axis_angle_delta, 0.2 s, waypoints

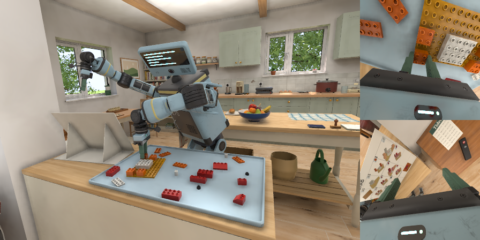R 644 -341 387, 25 -3 -97, -9 -100 1, 110. L 481 188 38, 0 0 -100, 72 69 0, 31. Base. Camera 839 1057 407, -56 -81 -21, -82 58 -5

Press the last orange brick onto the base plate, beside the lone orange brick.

right position: 0.0 0.0 0.0
left position: -0.1 0.0 -0.4; gripper: 0.0
base: 0.0 0.0 0.0
